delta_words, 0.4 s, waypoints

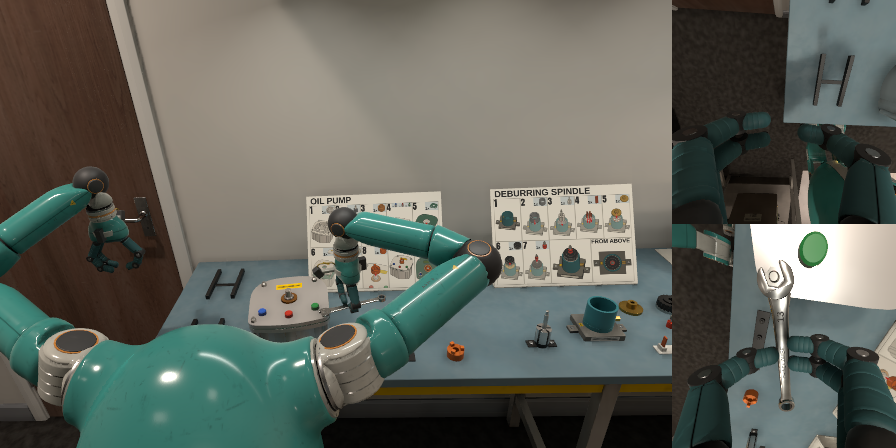R -5 691 885, 2 100 1, -25 -1 97, 7, tips 0 -14 130, 12 11 131, -12 11 131. L -569 577 926, 1 100 1, 100 -1 -4, 26, tips 0 22 129, 12 -21 130, -12 -21 131. Base. Camera 828, -3 46 89, 100 6 0

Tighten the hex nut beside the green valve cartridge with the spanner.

R right 2 near 32 cw 27 close 7t500508495i500493496m500493496 L right 0t500500500i500501500m500500500 B500500500
